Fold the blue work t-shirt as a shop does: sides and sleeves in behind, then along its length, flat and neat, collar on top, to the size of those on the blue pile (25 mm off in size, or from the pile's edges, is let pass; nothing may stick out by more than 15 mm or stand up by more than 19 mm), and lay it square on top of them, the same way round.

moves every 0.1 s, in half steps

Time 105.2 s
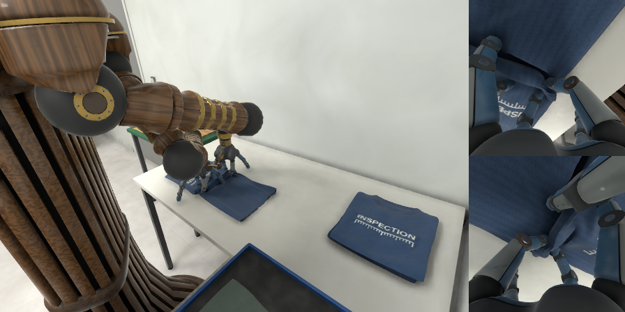C528 R477670519500600500451500587004t500493678i619500676m500516678r379500675e501562425 L444670486500600500549500413004t500510678i617500677m501486678r381500676e457573387

Rr504500502 Lr503500501
Rr504500502 Lr503500501
Ri499500500r503500501
hold
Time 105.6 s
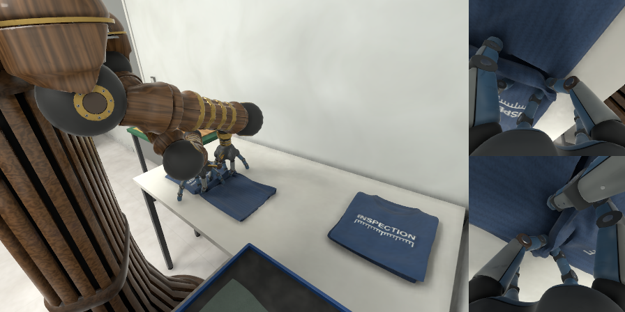C528 R477670519500600500451500587004t500493678i615500677m500516678r384500677e501562425 L444670486500600500549500413004t500510678i616500677m501486678r385500677e457573387

Rr501500500
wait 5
R498492496e506492500 L498494496
R500484496e511488495 L500484496502500499500
R504478494503500501500e518488490 L504478494503500501500
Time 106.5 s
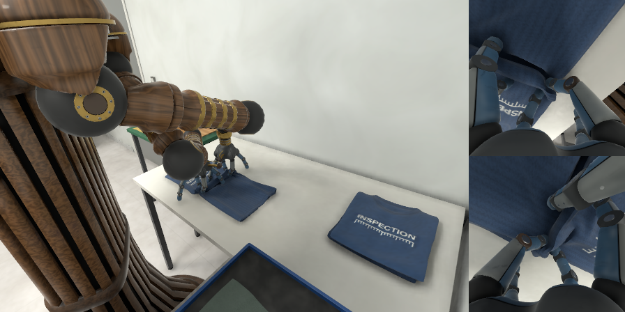C528 R477668519500600500450500587004t500493678i615500677m500516678r384500677e503560425 L444668486500600500549500413004t500510678i616500677m501486678r385500677e457573386

R505474491503500503500 L505474491
R506472489 L504472490503500503500
R508470488502500504500 L506470489
R511468489504500505500 L510470487503500503500
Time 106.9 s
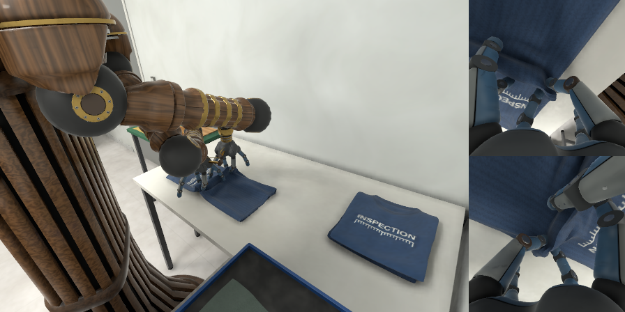C528 R479662517498600502451498587003t500493678i615500677m500516678r384500677e508558422 L446662485498600502549503413004t500510678i616500677m501486678r385500677e457568382

R512468486504500505500 L512468486504500505500e491474478
R513466484504500505500 L513466484505500507500e472486468
R516464482505500507500 L516466482507500506500e455496465
R518464480505500507500 L518466480507500506500e465484467
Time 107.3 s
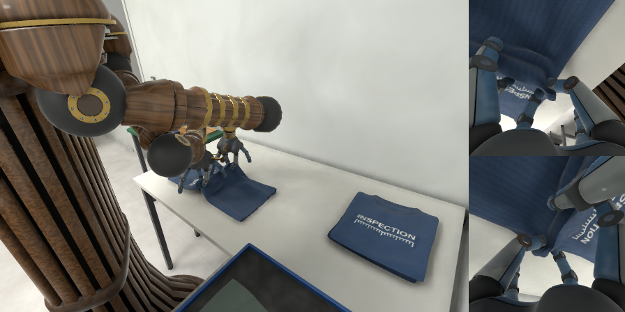C528 R482656515495600505451493587003t500493678i615500677m500516678r384500677e515555415 L448656482495600505549507413004t500510678i616500677m501486679r385500677e451564375

R518464480507500506500 L518464480507500506500e478472472
R518462482508500508500 L518462482507500506500e470484474
R519458483506500508500 L517460484508500508500e459500474
R516456482506500508500 L516458482508500508500e467492477
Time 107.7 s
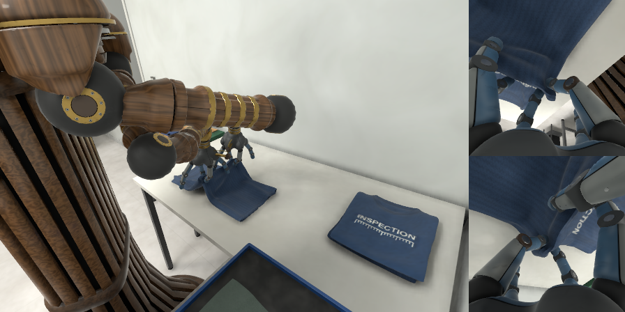C528 R486648511490599510451486586003t500493678i615500677m500516678r384500677e523553406 L453648478490599510549514414004t500509678i616500677m501485679r385500677e443560369

R515456483508500508500 L516456482508500508500
R516454482508500508500e529484460 L515454483508500508500
R517454484506500508500 L517454484508500508500e476490484
R515452485506500508500 L515454485508500508500e464514487
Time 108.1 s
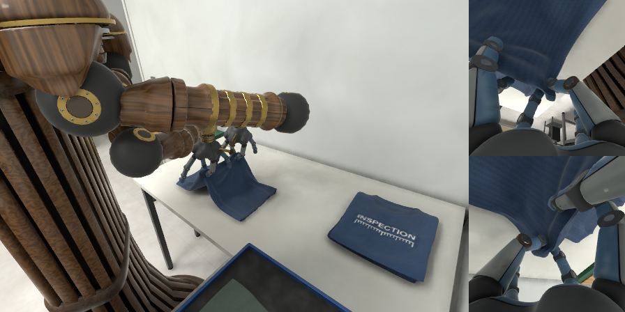C528 R490638508485598516452479585003t500493677i615500677m500516678r384500677e529549397 L456638475484598516548521415004t500509678i616500677m501485679r385500677e437555364

R514452486508500508500 L515452485508500508500e472508490
R515450485508498508500 L515452485507500506500e478506494
R515450485505498507500 L515452485505500507500e487502495
R514450488505500507500 L514452486505500507500e498488494
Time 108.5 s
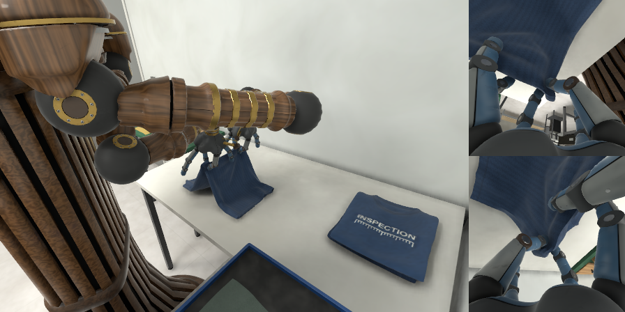C528 R493627504479596521453472584003t500493677i615500677m500517678r384500677e533547389 L460627472480596521547528416004t500509678i616500677m501485679r385500677e431557362

R514450488505502507500 L512452488505500507500e501480493
R512450488504500505500 L512450488504500505500e497498497
R512450488504500505500 L512450488504502505500m499534476
R511450489504500505500 L511452491504502505500
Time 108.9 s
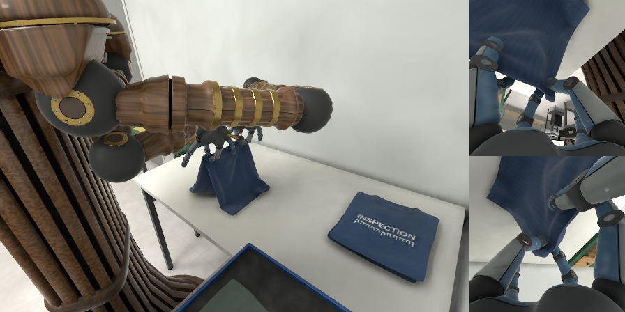C528 R497615501475594525455466583003t500494677i615500677m500517678r384500677e537544383 L464615469476594525545534417004t500509678i616500677m501485679r385500677e430554360

R513450490504502505500 L511452491504500505500e503504501
R513452490504502505500 L510452492504500505500
R511452491 L508454494504502505500
R511452491503500503500 L510454494503502503500e508504503
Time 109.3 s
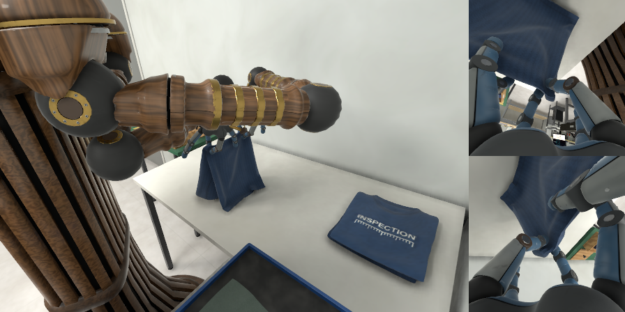C528 R500604499473592528457463582003t500494677i615500677m500517678r384500677e539541378 L466604467473592528543538418004t500509678i616500677m501485679r385500677e430553360

R510454492504502505500e508484484 L510456494503502503500e509508507
R510456494 L508456494503502503500e513494505
R511456495502502504500 L507458497503502503500e514502507
R511460495502502504500 L506460500503502503500e514504507
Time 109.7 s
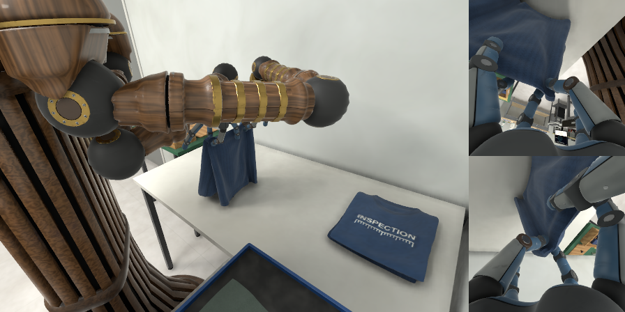C528 R503594497471591531459460582003t500494677i615500677m500517678r384500677e541537374 L469594465472591531541540418004t500509678i616500677m501485679r385500677e430553360

R511462495503502501500 L506462500502502504500e518496506
R511462495503504501500 L508462499501504502500e520504511
R511464495501504502500 L506466500503504501500
R509466496501502502500 L505468502
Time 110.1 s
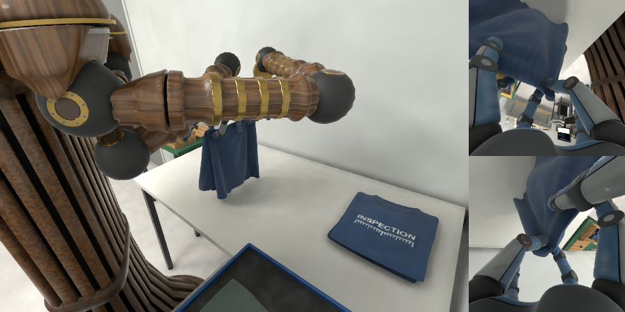C528 R506586496471590533461458582003t500494677i615500677m501517678r384500677e542533371 L471586465472590533538542418004t500509678i616500677m501485679r385500677e432554361

R508468499501502502500 L505470502501502502500e519506509
R506472500501504502500 L505472502501504502500e517508510
R506474500 L503474503
R506476500503502501500 L503476501501502502500
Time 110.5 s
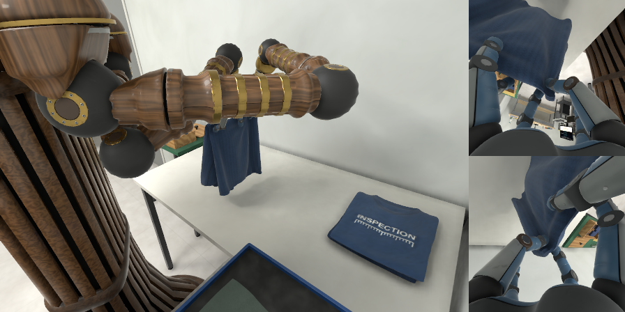C528 R508580496471589534464457583003t500494677i615500677m501517678r384500677e542531370 L473580465471590534536543417004t500509678i616500677m501485679r385500677e435553362

R504480500 L501482502
R502488499500502500500 L499490503
hold
hold
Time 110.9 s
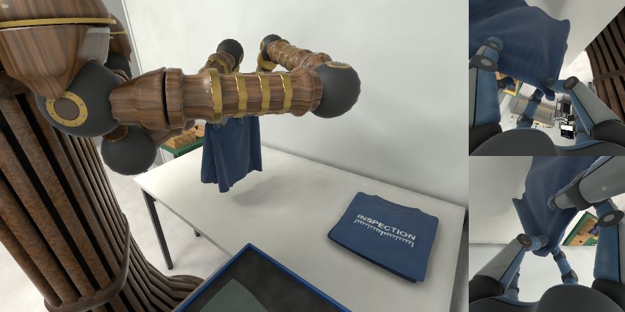C528 R509578495471589535465456583003t500494677i615500677m501517678r384500677e542530369 L473578465471589534536543417004t500509678i616500677m501485679r385500677e436552362

L496498502
hold
hold
R494500502 L496500502
L495500504
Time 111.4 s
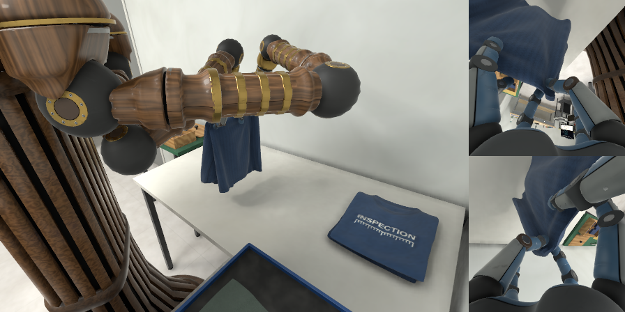C528 R509578495471589535465456583003t500494677i615500677m501517678r384500677e542530369 L473577465471589534536544417004t500509678i616500677m501485679r385500677e436552362

hold
hold
R496498502
hold
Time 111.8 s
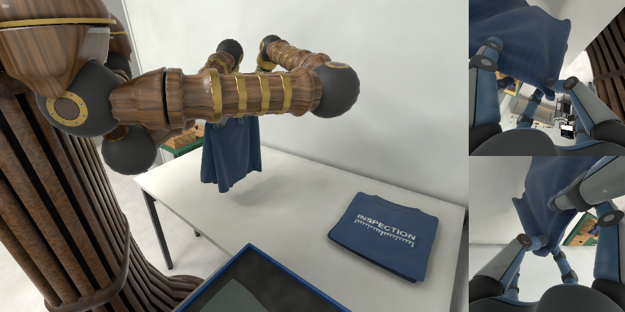C528 R509578496471589535465456583003t500494677i615500677m501517678r384500677e542530369 L473578466471589534536544417004t500509678i616500677m501485679r385500677e436552362

hold
L496498502500502500500
hold
hold
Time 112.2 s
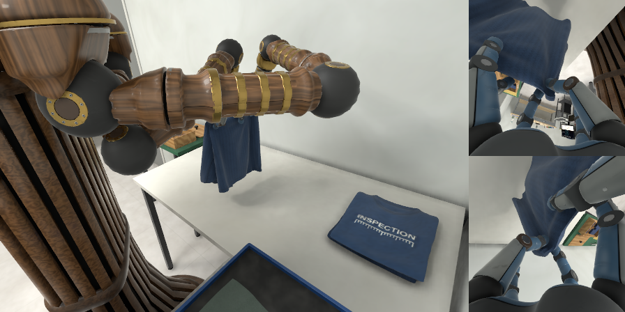C528 R509578496471589535465456583003t500494677i615500677m501517678r384500677e542530370 L473577466471589535535544417004t500509678i616500677m501485679r385500677e436552362

hold
hold
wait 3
R507498497500502500500 L506500500502502499500
R521498493502506499500 L514498498503506501500
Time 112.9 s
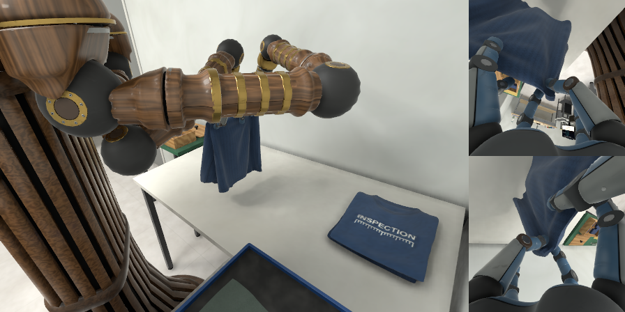C528 R511578495471589535466456583003t500494677i615500677m501517678r384500677e542530369 L474578466472589536534544417004t500509678i616500677m501485679r385500677e436552362

R530498490503508501500 L521498498501508502500
R533498486503510501500e504502474 L523498499500510500500
R537498485503512501500e506496472 L526498500502512499500
R541496483503512501500 L528498499504512500500
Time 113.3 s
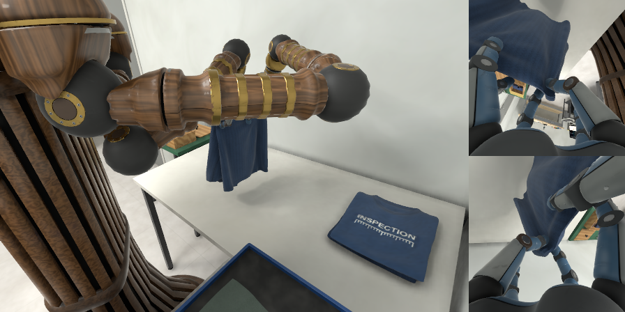C528 R518578492473588538472455585003t500494677i615500677m501517678r384500677e543530363 L480577465473589538528545415004t500509677i616500677m500485679r385500677e437552363

R544496481503512501500 L532498500503512501500
R548496480502514499500 L536496498502514499500
R552498478502516499500 L539496499504516498500e508494503
R552496478503516501500 L540496498504516498500
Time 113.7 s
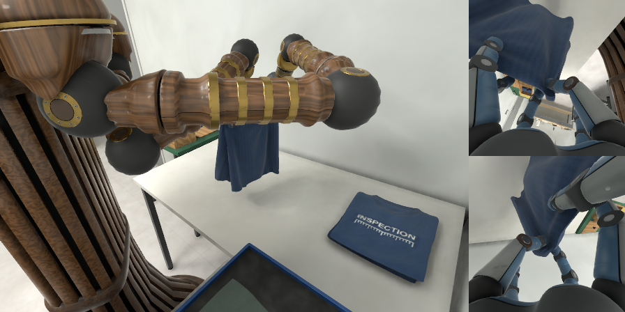C528 R529577488477588542481453586003t500494677i615500677m501517678r384500677e544531355 L488577465477587543519547414004t500508677i616500677m500484680r385500677e438552363

R554496478504516500500 L543498499502516499500
R556496479504516498500 L546498500502516499500
R560496477504516498500e501502465 L546496500504518498500
R559496475502518499500e501498465 L546496502504518498500
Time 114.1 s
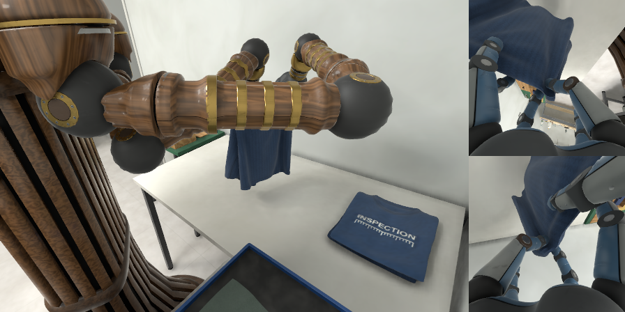C528 R544577482484586548493451587003t500494677i615500677m501517678r384500677e544532347 L501576465483586548506549413004t500508677i616500677m499484680r385500677e440552364

R558496473502518499500e500502468 L548498501504518498500
R558496473504518498500e499504466 L550498501504518498500
R559496475504518498500e498504470 L550496501504520498500
R559498475504518498500e498502468 L551496503503520497500
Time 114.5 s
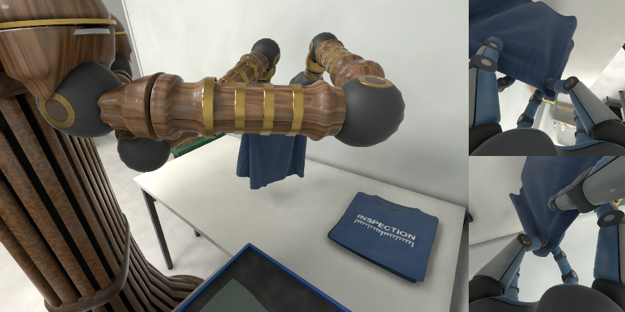C528 R558576476491585552505449586003t500494677i615500677m502517678r384500677e544532340 L513576464490585552494551414004t500508677i616500677m499484680r385500677e443552366

R557498476504518498500 L552496504503518497500
R557496476504518498500 L549498503503518497500
R555496477503518497500 L549498503503518497500e516496508
R553496476503518497500 L549496503503518497500
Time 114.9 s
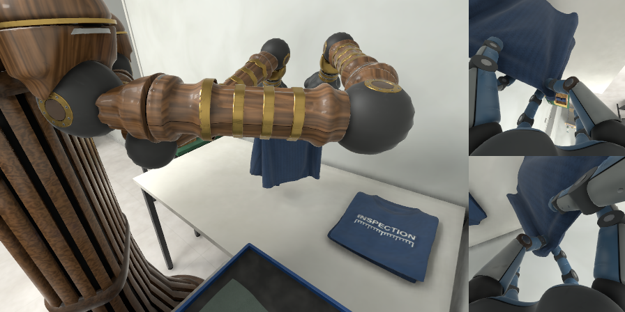C528 R572576470499584554516447583003t500494677i615500677m502517678r384500677e544533334 L525576465498584554484553417004t500508677i616500677m498484680r385500677e446552368

R549496477503518497500 L548496501503518497500
R547496478501516497500 L546496502503518497500
R545496479501516497500 L544496506503516497500
R544496481502514499500e499496487 L544498506501514497500e520494511
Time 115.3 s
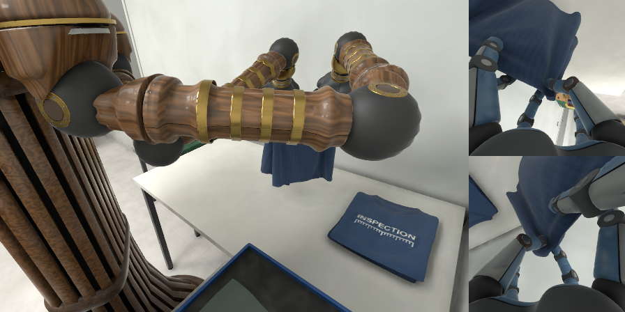C528 R583576465507583555525445580003t500494677i615500677m503517678r384500677e543533330 L536575465506583556475555421004t500508677i616500677m498484680r385500677e450552370

R539498484502514499500 L541498505501514497500e519492509
R537496485503512497500 L536496504500514496500e517496510
R532496484503512497500 L531496502500512496500e515498511
R529494486501512497500 L529496501501510497500e515498511
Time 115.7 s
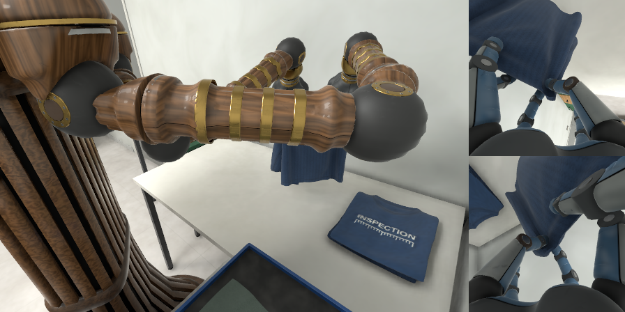C528 R592575461513582556532443576003t500494677i615500677m503517678r384500677e543532327 L545575466513583555468556423004t500508677i616500677m498484680r385500677e453550371

R522496491501510497500 L525498503501510497500e512498508
R518498492501506497500 L519498505501508497500
R509498496499504498500
L501498502
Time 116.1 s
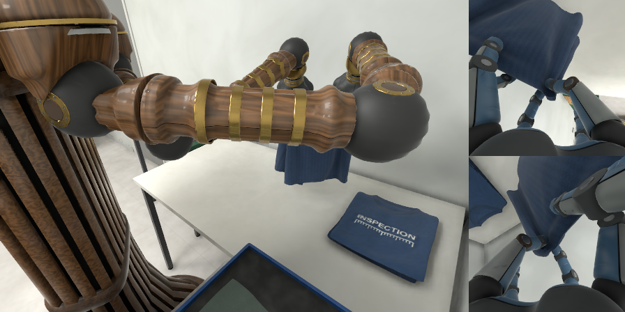C528 R596575459516582555534443575003t500494677i615500677m503517678r384500677e542532326 L549575466515582555466557425004t500508677i616500677m497484680r385500677e455550373

hold
hold
hold
hold
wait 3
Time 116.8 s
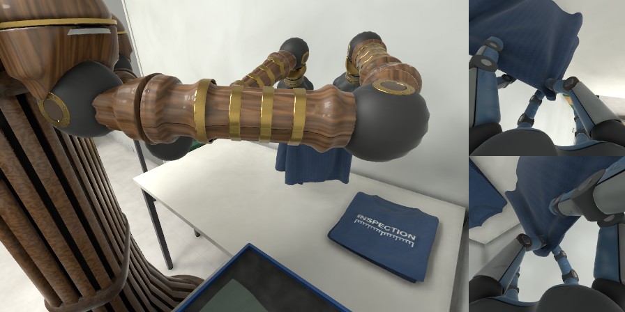C528 R596575460516582555534443575003t500494677i615500677m503517678r384500677e543531326 L549575466516582555466557425004t500508677i616500677m497484680r385500677e455550373

hold
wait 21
R507498495502502499500 L507498501502504499500
R518498490502506499500 L518498501502508499500
R525498487502510499500 L526498500501510497500
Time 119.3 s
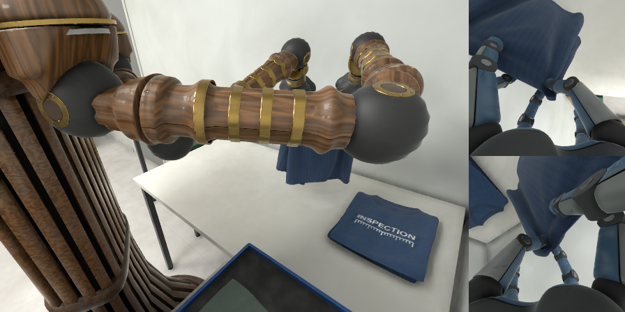C528 R598575458518582555536443574003t500494677i615500677m503517678r384500677e542532326 L552575466517582555464557427004t500508677i616500677m497484680r385500677e456550373

R529498486502512499500 L530498500501510497500
R534496482501512497500 L535498501501512497500
R535496481501512497500 L539498501501514497500e521490513
R539496479503514497500 L544498501501514497500
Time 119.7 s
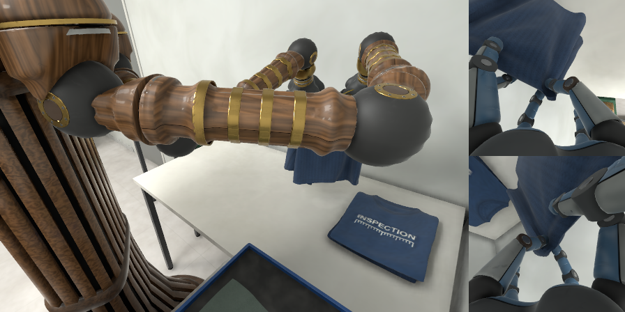C528 R607575454524581554542441569003t500494677i615500677m504517678r384500677e542532325 L562575466524581554457558431004t500508677i616500677m497484680r385500677e459549375

R542498476502516495500e500496494 L548498500502514495500
R544498475502516495500 L551498498502516495500
R545498477503516497500 L554498499502516495500
R546498476501516497500 L556498498500516496500
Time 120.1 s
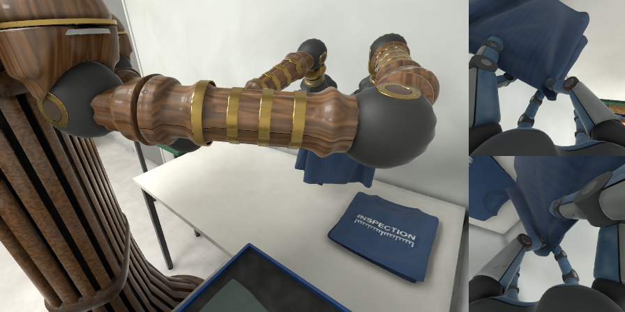C528 R618575448532579552549439563003t500494677i615500677m504517678r384500677e542532323 L574575465532579552452561437004t500508677i616500677m497484680r385500677e463548379

R548498475500516496500 L558498499500518496500e527492523
R551498477500518496500 L560498499502518495500e527490523
R550498475502518495500 L559498497502516495500e529492527
R550496475502516495500 L560498494500516494500e529492529
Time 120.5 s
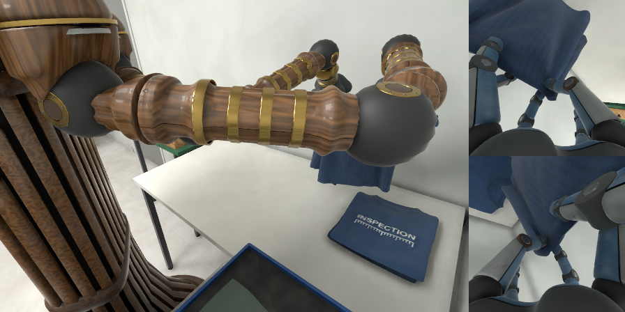C528 R628575443540578548554438556003t500494677i615500677m505517678r384500677e542531323 L587575464538578549446562443004t500508677i616500677m496484680r385500677e469546383

R550498475500516496500 L561498496500516494500e533490532
R550498479500516496500 L561498496500516494500
R550498479500516496500 L562498498500516494500
R549498477500516496500e503496518 L559500497500516494500
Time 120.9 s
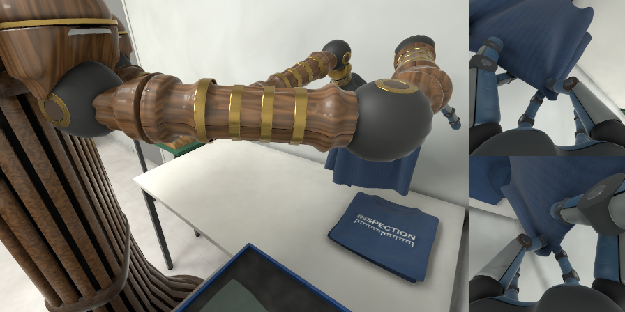C528 R642576437548577543560436549003t500495677i615500677m505517678r384500677e542531325 L604576462547577543442564450004t500508677i616500677m496484680r385500677e475544390

R547500478500514496500e505496522 L557502496500514494500
R544504480500514496500e503504523 L556504494498514494500
R542508480500514496500e504506526 L554506495498514496500
R542510482501514497500 L552508494500512496500
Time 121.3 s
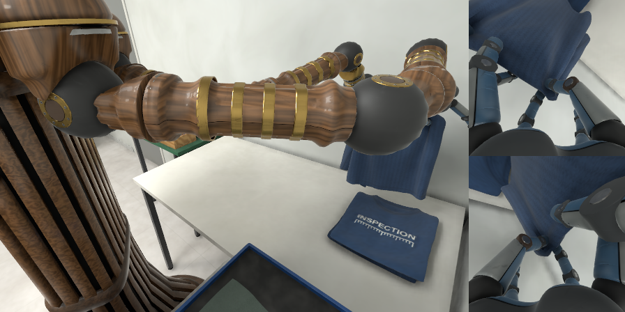C528 R653578432553576538563435542003t500495677i615500677m506517678r384500677e543530329 L617577460552576538438565455004t500508677i616500677m496484680r385500677e481542397

R541510483501512497500 L548512495500510494500
R535510485501510497500 L544512497498510494500
R533508486500510496500 L540510496498510496500
R530508488500510496500 L534510494498508496500e526490541
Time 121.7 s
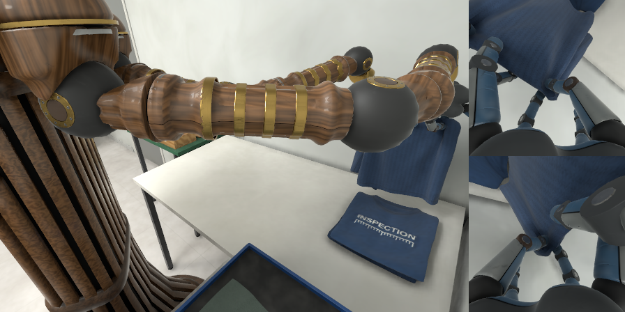C528 R662580428557575534565434537002t500495677i615500677m506517678r384500677e544531333 L627580459556575534437566459004t500508677i616500677m495484680r385500677e486541404

R524508490501510497500 L531510496498508496500e523488538
R520506490501508497500 L526506496498506496500
R516504491499506498500 L521504498498504496500
R509500496 L510502498
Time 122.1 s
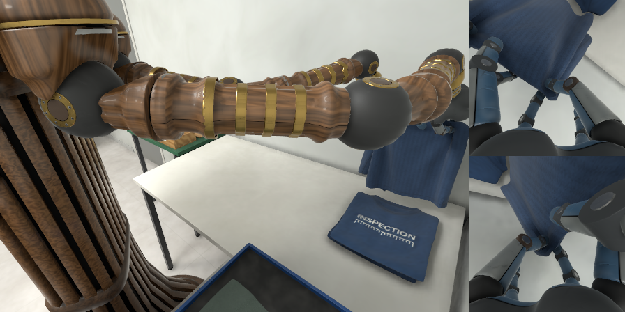C528 R667583426559574531566433534002t500495677i615500677m506517678r384500677e544532337 L634582458559574532437567461004t500508677i616500677m495484680r385500677e490539410

L499498503499502498500
R494496500 L494496502
hold
hold
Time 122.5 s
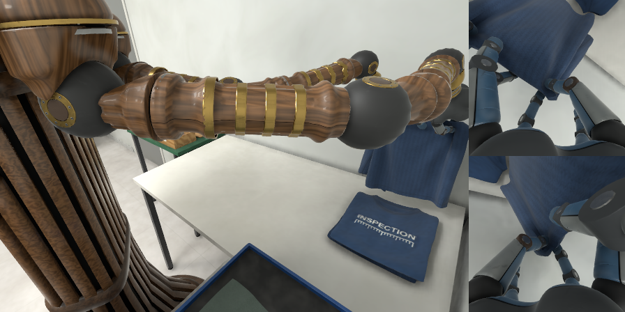C528 R667582426559574531566433534002t500495677i615500677m506517678r384500677e544532337 L634582458559574531437567461004t500508677i616500677m495484680r385500677e490540410

hold
hold
R496496502
hold
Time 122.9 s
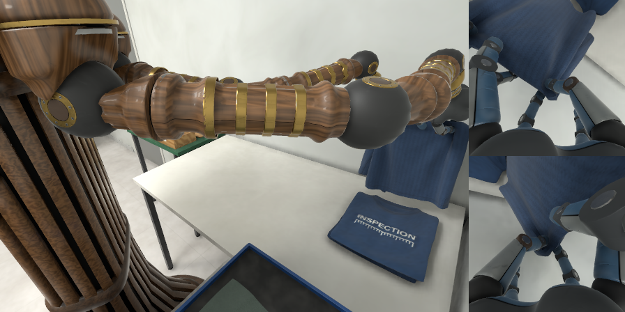C528 R667583426559574531566433534002t500495677i615500677m506517678r384500677e544532337 L634583458559574531437567461004t500508677i616500677m495484680r385500677e490540410

hold
hold
hold
hold
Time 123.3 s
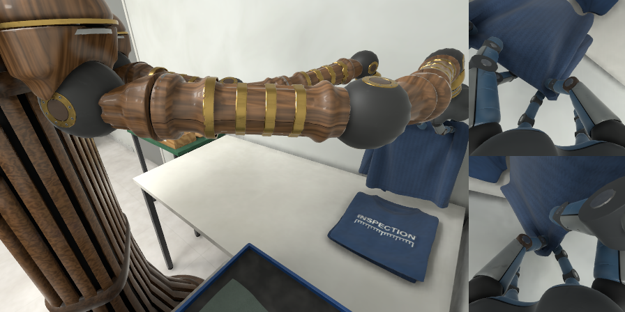C528 R667582426559574531566433534002t500495677i615500677m506517678r384500677e544532337 L634582458559574531437567461004t500508677i616500677m495484680r385500677e490540410

hold
hold
hold
hold
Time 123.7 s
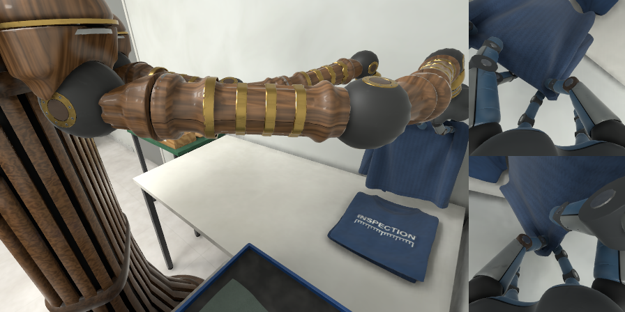C528 R667582426559574531566433534002t500495677i615500677m506517678r384500677e544532337 L634582458559574531437567461004t500508677i616500677m495484680r385500677e490540410

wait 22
R494504500 L494504500
R493512499 L493512499
R492518497 L492518497498500501500
R491520495501500502500 L492520497
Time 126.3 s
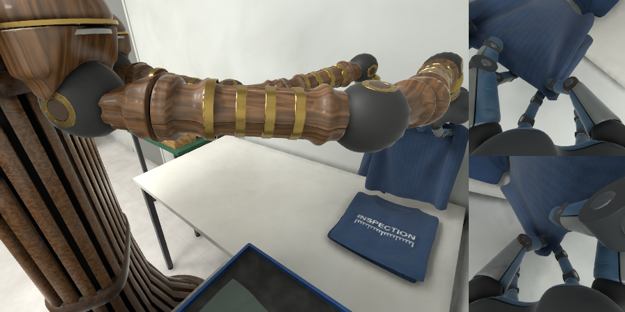C528 R667585425559574531566433534002t500495677i615500677m506517678r384500677e544534336 L633585457559575531437567461004t500508677i616500677m495484680r385500677e489541410

R489520494499500503500e499508509 L490522496
R488520492e500506504 L486524493499500503500
R485520489499500503500 L483522490
R481522486498500505500 L481520486497500503500
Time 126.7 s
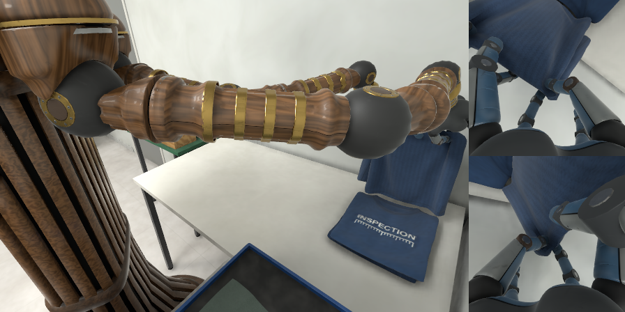C528 R665591423558576530568435534002t500495677i615500677m506517678r384500677e543535334 L631591455558576531436565460004t500508677i616500677m495484680r385500677e488544409

R478520483 L477522481498500505500
R474522480497500503500 L475522482498500505500
R474522478498500505500 L474522478498500505500
R476520478498500505500 L474520478497500503500
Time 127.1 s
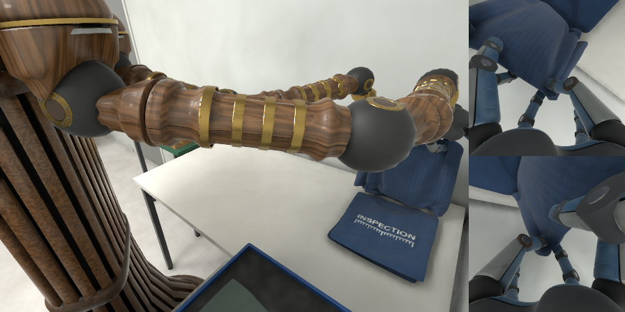C528 R660596419555578529570438535002t500495677i615500677m506517678r384500677e542538329 L627596451555578529433562459004t500508677i616500677m495484680r385500677e486546405

R475522476497500503500 L473522477497500503500
R472522475497500503500 L473522477497500503500e494506492
R473522477498500505500 L473522477500500504500e494506492
R475524476e496510484 L473522477500500504500e493510494
